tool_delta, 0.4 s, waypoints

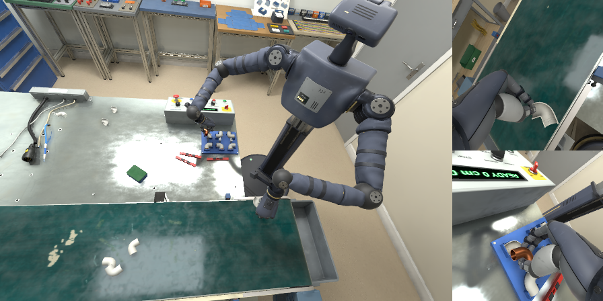R -8 932 763, -2 99 -10, 82 8 56, 17, tips 15 31 124, 24 63 125, 7 63 126, -10 42 59, -21 40 54. L 250 816 247, 10 97 20, 38 -22 90, 0, tips 15 -37 125, 17 -50 125, 7 -44 71, -10 -40 63, -22 -39 57. Base. Camera 1011, 11 83 55, 99 -13 0

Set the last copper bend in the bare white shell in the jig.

R507526508490506471485t500504499i500498500m500497499r500500500l501500500 L500500500t500496499i500501500m500500500r500500500l500500500 B500500500
